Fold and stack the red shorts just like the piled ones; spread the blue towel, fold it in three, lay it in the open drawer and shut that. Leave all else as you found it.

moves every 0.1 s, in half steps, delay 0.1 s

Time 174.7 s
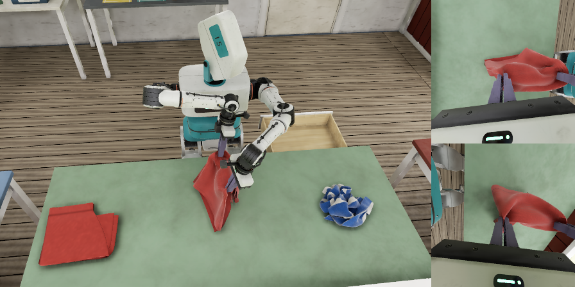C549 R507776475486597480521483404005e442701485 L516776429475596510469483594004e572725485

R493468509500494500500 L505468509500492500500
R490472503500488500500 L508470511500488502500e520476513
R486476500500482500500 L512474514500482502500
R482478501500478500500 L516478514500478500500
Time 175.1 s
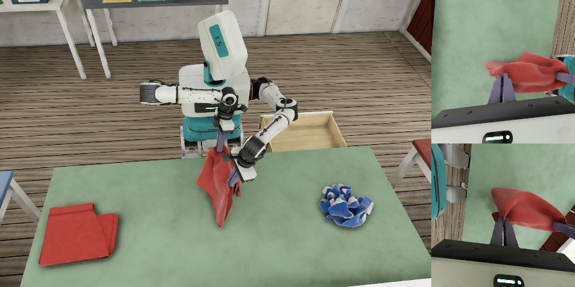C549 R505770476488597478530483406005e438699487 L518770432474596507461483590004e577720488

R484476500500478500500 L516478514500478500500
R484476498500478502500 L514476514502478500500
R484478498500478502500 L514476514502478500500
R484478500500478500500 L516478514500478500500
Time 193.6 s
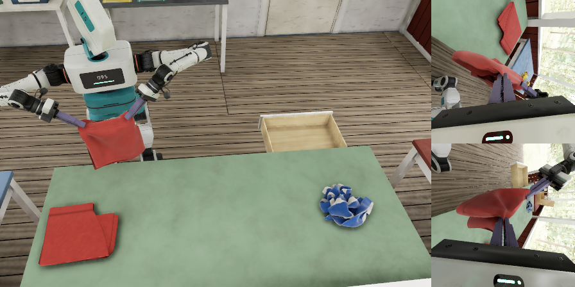C549 R355756497581558497556421473005e238745532 L400756508435561455474426438003e486727600

L502498502 B500500474
R502498502 B500500481
B500500488
L502500502 B501500495
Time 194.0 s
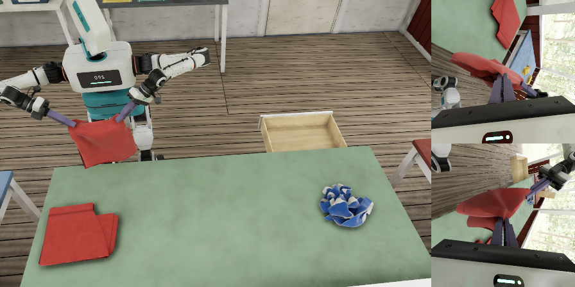C549 R345756498581558490553421468005e232745542 L391755505431561461469426440003e485727588

R500500500 B508500499
B521500500
B535500500
B547500500
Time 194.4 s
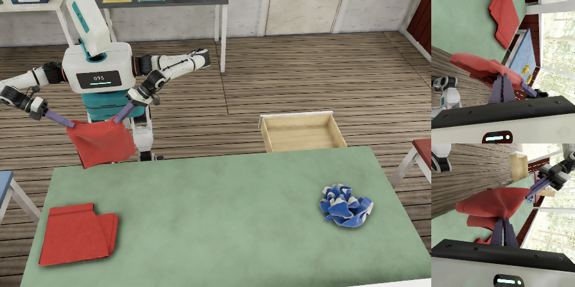C549 R345755492581558489553421468005e233745534 L391755499431560461469426441003e486727580

R499500496502500500500 B555500500
R500500498 B558500499
B557500499
B551500500
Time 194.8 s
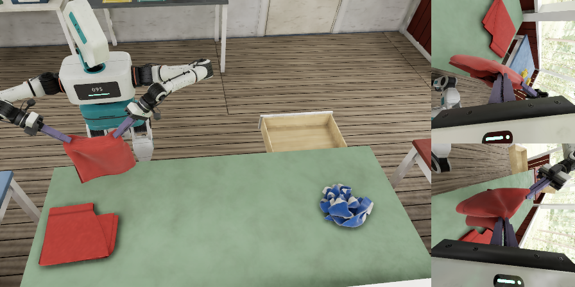C549 R348756468581558490553421468005e236745510 L395756474430561461468426441003e490727554

B542500500
B529500500
B514500500
hold
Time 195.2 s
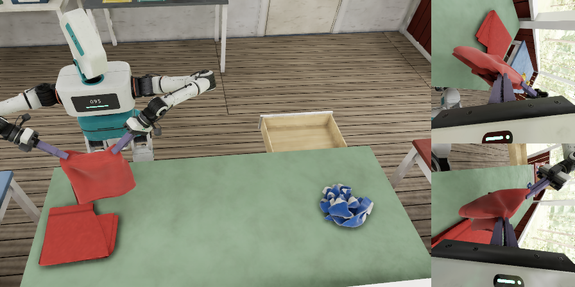C549 R351756451581558490553422468005e238745497 L397756458430561462468426440003e491727542

hold
hold
hold
hold
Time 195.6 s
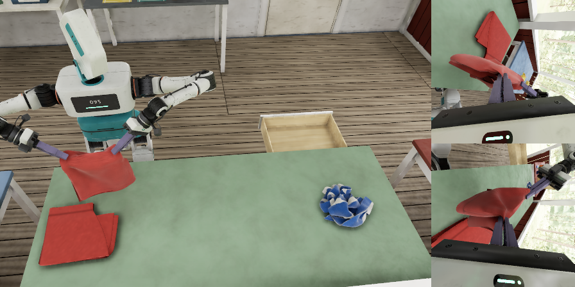C549 R351755452581558490553421468005e238745497 L397755458430561461468426441003e491727541

hold
hold
R500500500 L500500500
hold
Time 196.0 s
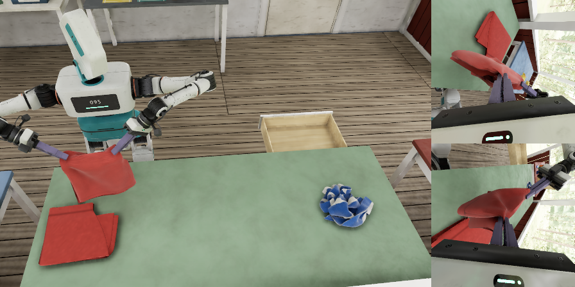C549 R351756451581558490553421468005e238745496 L397755458430561461468426441003e491727541

hold
hold
hold
hold
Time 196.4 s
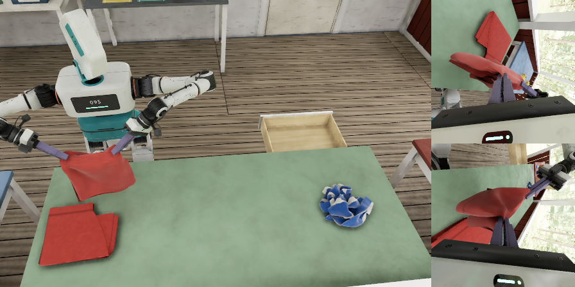C549 R351756451581558490553421468005e238745496 L397756458430561461468426441003e491727541

hold
hold
hold
hold
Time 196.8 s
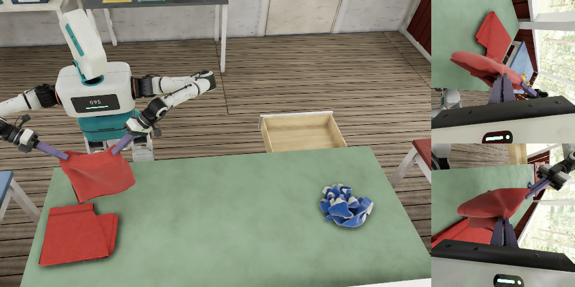C549 R351756451581558490553421468005e238745496 L397756458430561461468426441003e491727541

hold
hold
hold
hold
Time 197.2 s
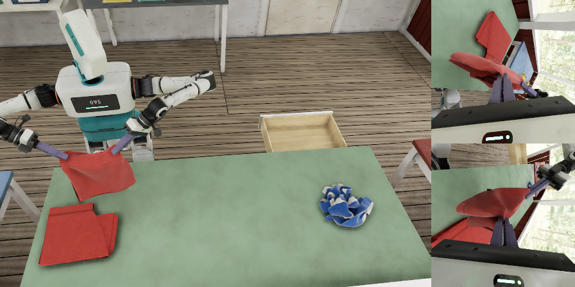C549 R351756451581558490553421468005e238745496 L397756458430561461468426441003e491727541

hold
hold
hold
hold
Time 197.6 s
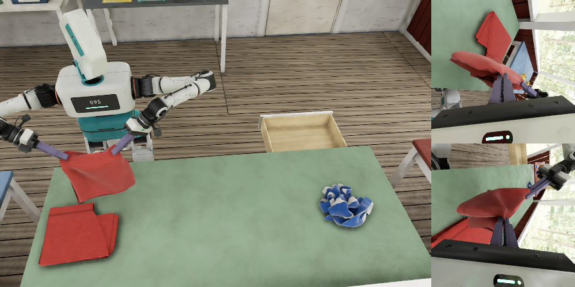C549 R351756451581558490553421468005e238745496 L397756458430561461468426441003e491727541

hold
hold
hold
hold
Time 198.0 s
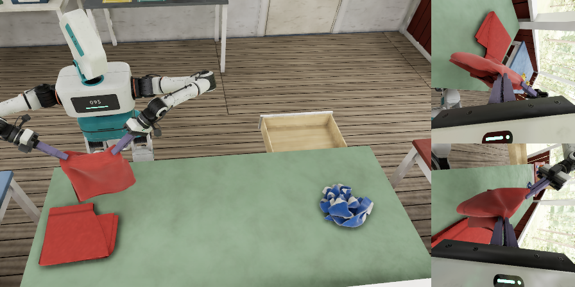C549 R351756451581558490553421468005e238745496 L397756458430561461468426441003e491727541

hold
hold
hold
hold
